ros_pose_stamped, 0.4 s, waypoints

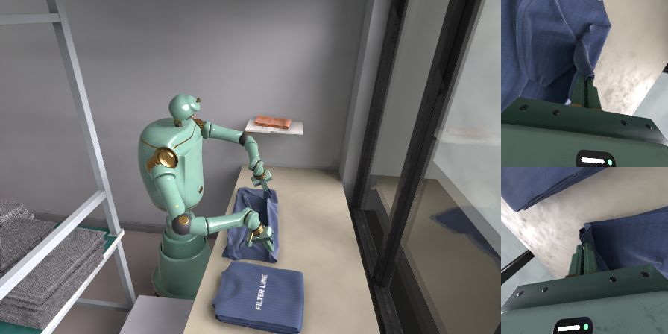R 591 -307 870, 50 6 -87, -86 16 -48, 3. L 511 123 935, 24 37 -90, 86 34 37, 4. Base. Camera 676 -1376 1877, -15 87 -47, 98 17 1
right_pose: {position: {x: 0.5905, y: -0.3069, z: 0.8703}, orientation: {x: -0.633, y: 0.730, z: -0.144, w: 0.215}}
right_gripper: {position: 0.0027}
left_pose: {position: {x: 0.5106, y: 0.1233, z: 0.9354}, orientation: {x: 0.527, y: 0.820, z: 0.225, w: 0.000}}
left_gripper: {position: 0.0036}
base: {forward: 0.0000, left: 0.0000, turn_left: 0.000}

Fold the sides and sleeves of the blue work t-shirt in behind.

right_pose: {position: {x: 0.5810, y: -0.3056, z: 0.8614}, orientation: {x: -0.638, y: 0.716, z: -0.172, w: 0.227}}
right_gripper: {position: 0.0056}
left_pose: {position: {x: 0.4806, y: 0.1201, z: 0.9144}, orientation: {x: 0.511, y: 0.823, z: 0.248, w: 0.037}}
left_gripper: {position: 0.0061}
base: {forward: 0.0001, left: -0.0002, turn_left: 0.000}
